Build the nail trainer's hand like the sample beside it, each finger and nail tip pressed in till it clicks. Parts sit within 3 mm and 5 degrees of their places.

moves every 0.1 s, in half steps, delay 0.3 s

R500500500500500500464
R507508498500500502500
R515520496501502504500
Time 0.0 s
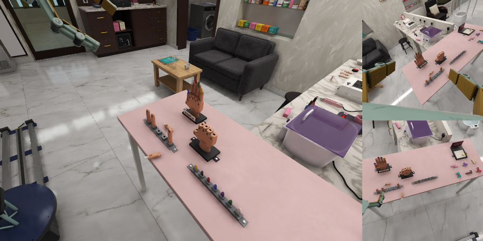C542 R445529390573566520496534406176e321374355

R532542494504502509500
R546564491504502515500
R557578487504504519500
R561582486501504521500
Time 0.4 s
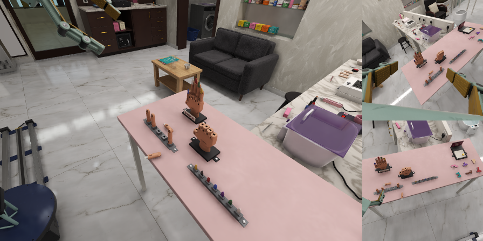C542 R447531389572567520495534406163e324375355

R555574487499504520500
R546562487496506516500
R540552489495506513500
R532540494496504509500
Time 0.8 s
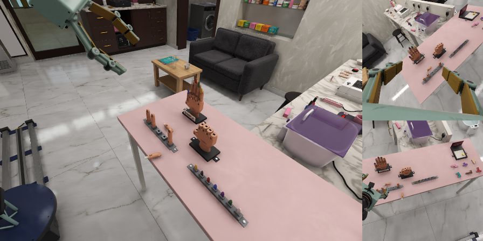C542 R460549387561577520487535407140e341385356

R524524494497502505500
R514508495498502501500
R509502496498502501500
R511506497
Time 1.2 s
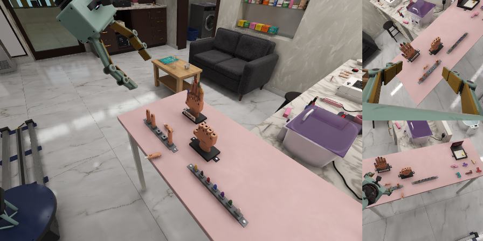C542 R468560385554583515480530407140e354393357

R509506496498502501500
R509506496
R509510498498500501500
R509510498498500501500
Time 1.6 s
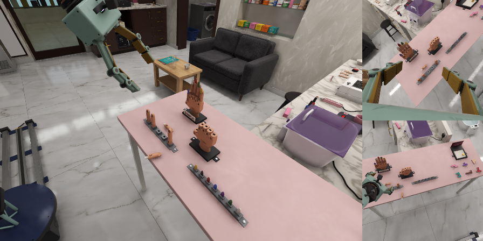C542 R470562384553584513479528406140e356396358

R506510499498502501500
R506508499498502501500
R509508498498502501500
R511508497498502501500
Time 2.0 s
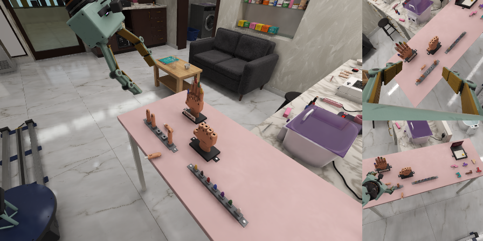C542 R471564384551585512478526406140e358397359

R511508497
R509508496496502501500
R507508496
R509512498
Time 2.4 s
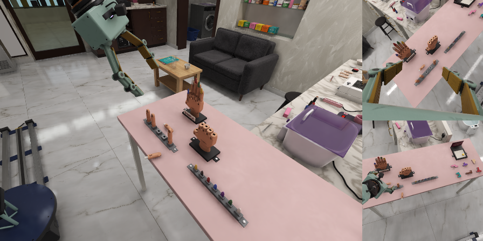C542 R473566383550586510476525406140e361399360

R517520496494502501500
R529532493489506502500
R535542492485508501500
R537542491486506499500
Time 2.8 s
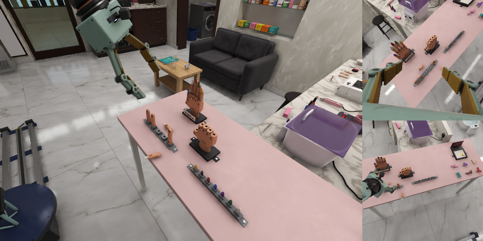C542 R474568383549587508476523406140e363401360

R546550491484508498500
R556564489481510495500
R563574488479510493500
R561572488482508489500
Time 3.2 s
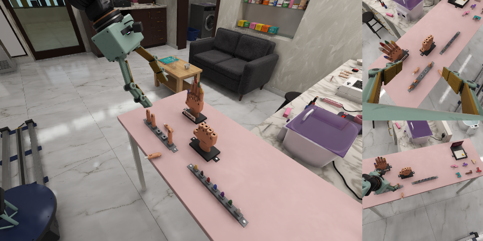C542 R482578381548588497471513405140e370409365

R550558490486506488500
R539544493490504489500
R524524496
R513514497497502495500
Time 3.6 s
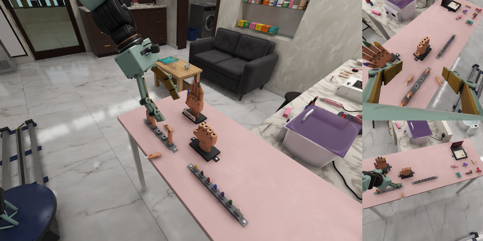C542 R494594378550585483465502406140e383425372

R506506499
hold
hold
R497506495500510500460
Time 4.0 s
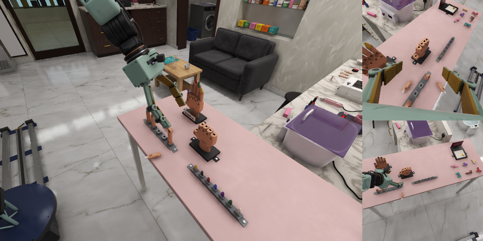C542 R498600377553582479463500407140e388434375

R494510490502524500460
R491516487502540500460
R489516485502552499460
R487518485500560500460
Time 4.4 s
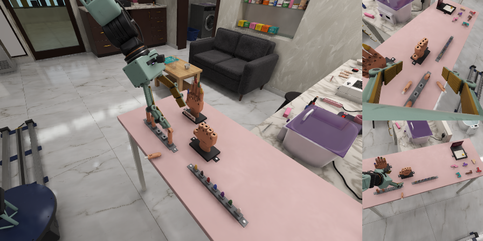C542 R498601376552582476458500409134e388435376

R487518485500564500460
R489516487502564500460
R489514487502564500462
R489512487500564500500
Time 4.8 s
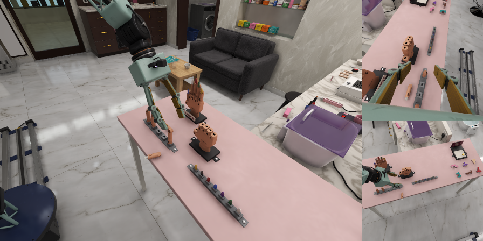C542 R496604373539583460426502433077e391441382

R488514489500562500500
R491514487502562500500
R491514485502564500500
R491514487502564500500
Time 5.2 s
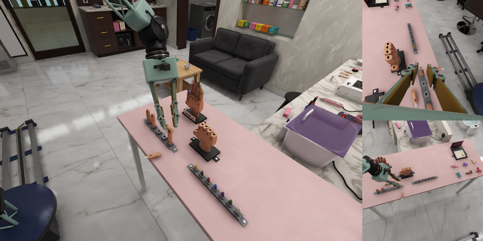C542 R494607370519584449405503470032e397454385

R491514487502562500500
R490512483502562500500
R490514483502564500500
R489514485502564500500
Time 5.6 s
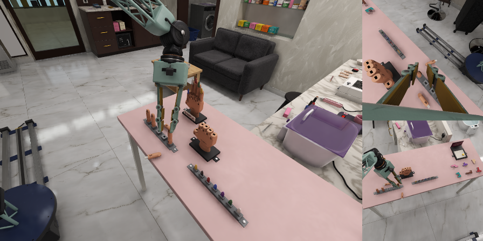C542 R491610368490585448403503523032e404470383

R490514483504564501500
R488516481504564501500
R487516478504562501500
R484518480504552501500
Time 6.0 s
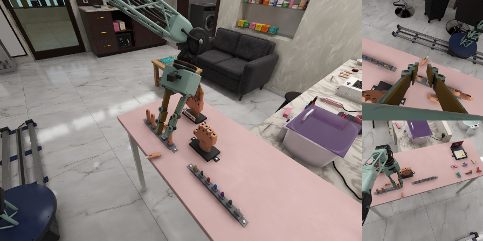C542 R489612365471586458421503561032e411486375

R483518475504542501500
R476530465501524502500
R472542456
R478544470
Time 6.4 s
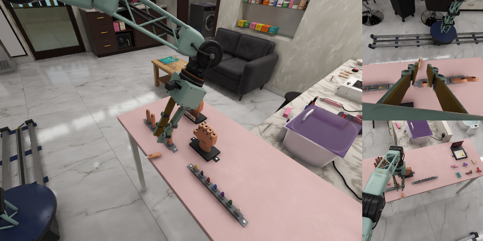C542 R485616361455587478458501591032e415495364

R491538487
R499528498500500498500
R499518498
hold
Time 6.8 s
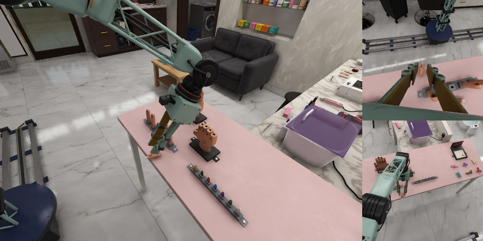C542 R480624354453586482465500594032e416496357

hold
hold
hold
hold
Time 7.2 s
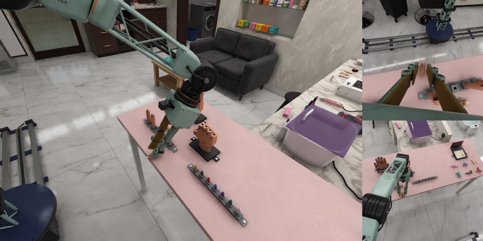C542 R480628354453587482465500594032e417497356

hold
R498508500
R496518501
R496526501
R500524500
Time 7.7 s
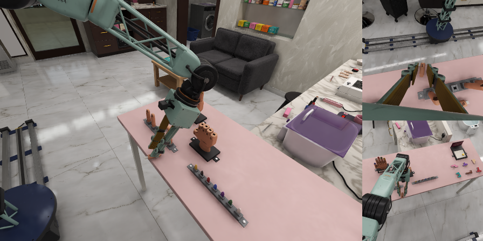C542 R480627354454587482465500594032e417497356

R502518499
R500512500
R498508500
hold
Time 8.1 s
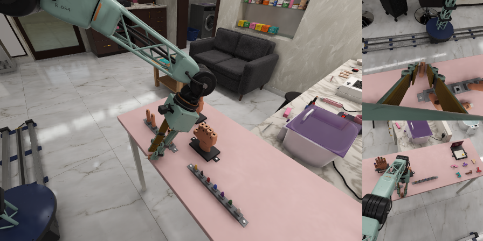C542 R480632354453587482465500594032e417500357

hold
hold
R500500500500500500477
hold
hold
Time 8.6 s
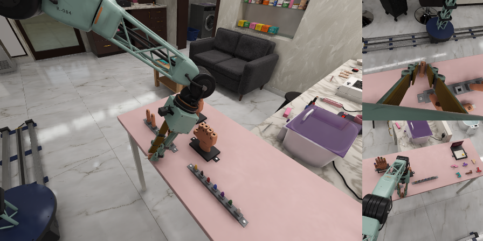C542 R480634354453587482465500594032e417501356

hold
hold
hold
hold
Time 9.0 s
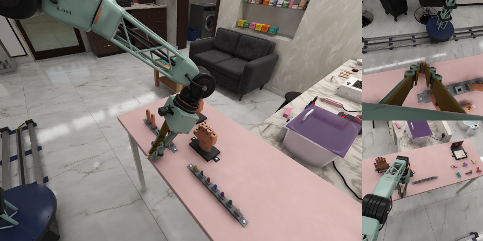C542 R480634354453587482465500594018e417501356

hold
R500490500
R498478501501498496500
R493472502501496486500
R490472506502494476500
R487474509503492470500
R488476514504490466500
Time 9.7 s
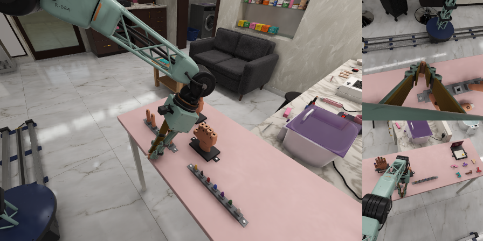C542 R480633354454587482465500593018e417498357

R490476516507490463500
R493478519511490462500
R497480520514492460500
R501484521516492461500
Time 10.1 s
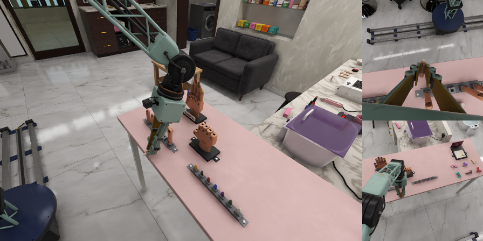C542 R477627356474595482459507591018e410470359

R503486521516492461500
R505488522518494459500
R505488522520494460500
R507490520522494460500
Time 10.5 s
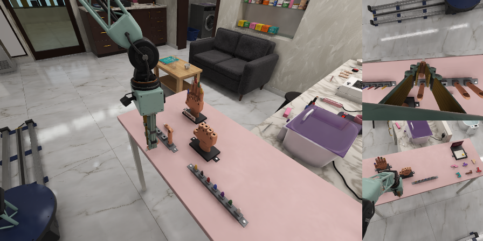C542 R476623360505599489456512589018e399447358

R509492521522494462500
R509496523524496463500
R507498529526496461500
R514498526528498462500
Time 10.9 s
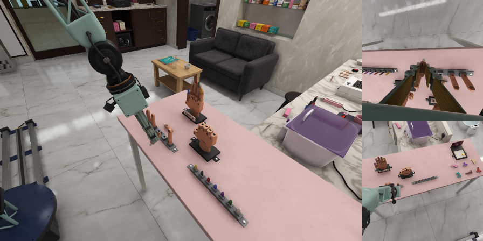C542 R477620365535594504455513588018e394436355

R516500527530496462500
R516506529530496462500
R518510527532498462500
R518516521526498467500
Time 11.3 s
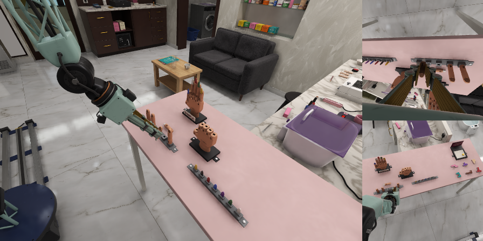C542 R478619370556581517457511590018e396439351

R512524511518498476500
R507524504512498486500
R504520501
R502512499
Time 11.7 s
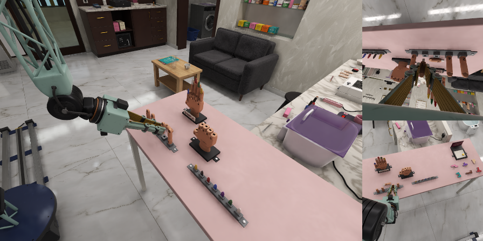C542 R482620376575557533458503591018e405455347

hold
hold
hold
hold
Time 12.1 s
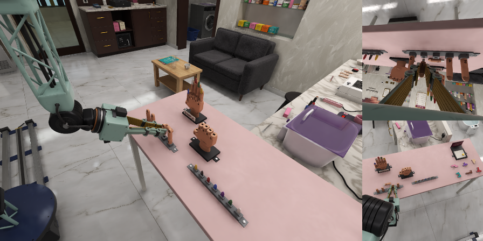C542 R482624377578550537457500590018e409463345

R500502500
R498504500
R498508500
R500510500
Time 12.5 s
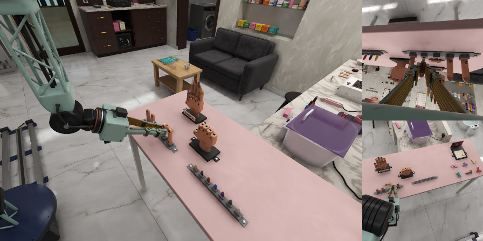C542 R483624377578550537457501590018e408463345

R500510500
R500510500
R500512498
R500512498
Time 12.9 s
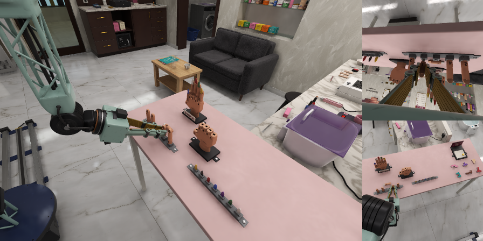C542 R482626377578550537457501590018e409465345

R500512500
R500510500
R500510500
R500514500
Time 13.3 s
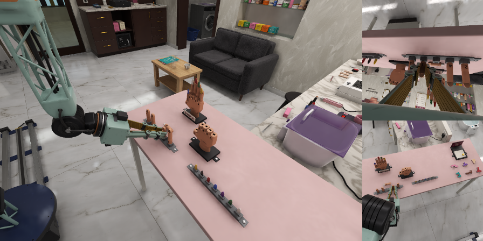C542 R482628377578550537457500590018e410467345

R500520500498500501500
R502502500500500500500
R500502500500500502500
hold
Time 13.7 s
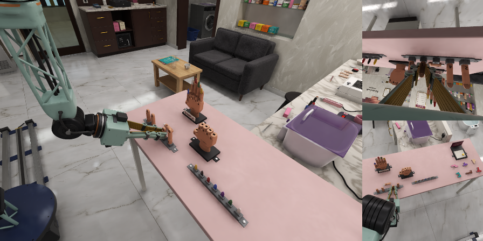C542 R482628377579549537457501590018e411469345

hold
hold
hold
R502502500500500502510
